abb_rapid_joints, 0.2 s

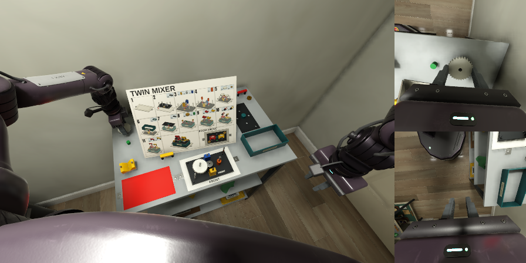R joints 120 78 -126 132 -81 0 25, 340 -303 191, 0 0 -100, 89 46 0, 26. L joints 86 49 -120 64 -58 11 46, 534 428 38, 0 0 -100, 89 46 1, 55. Torso joints 841. Base. Head 9 56. Camera 128 12 690, 56 9 -83, 16 -99 0
T_ROB_R: MoveAbsJ [119.9,77.6,-125.9,131.9,-80.7,-0.2,25.0], vmax, fine, tool0;
T_ROB_R: g_MoveTo 26.5;
T_ROB_L: MoveAbsJ [85.7,49.5,-120.2,63.6,-57.8,11.3,45.8], vmax, fine, tool0;
T_ROB_L: g_MoveTo 54.6;
Set_torso [840.6];
Set_base [0.0,0.0,0.0];
Set_head [9.2,55.5];

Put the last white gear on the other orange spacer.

T_ROB_R: MoveAbsJ [120.1,77.7,-125.9,132.1,-80.9,-0.2,25.1], vmax, fine, tool0;
T_ROB_L: MoveAbsJ [93.0,56.3,-122.0,77.9,-61.0,7.3,50.6], vmax, fine, tool0;
T_ROB_L: g_MoveTo 44.7;
Set_base [0.0,0.1,0.0];
Set_head [9.0,55.5];
